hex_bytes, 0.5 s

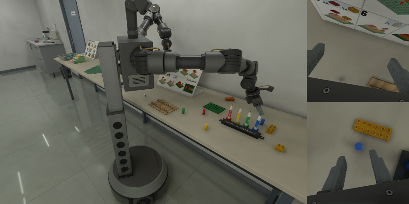R 624 512 792, 48 87 -14, -29 1 -96, 40. L 101 408 1371, -1 100 0, 74 1 -67, 110. Base. Camera 606, -1 48 88, 100 2 0

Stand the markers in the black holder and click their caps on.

7F07FA8517F18007EBA25800800800800800800000800800800
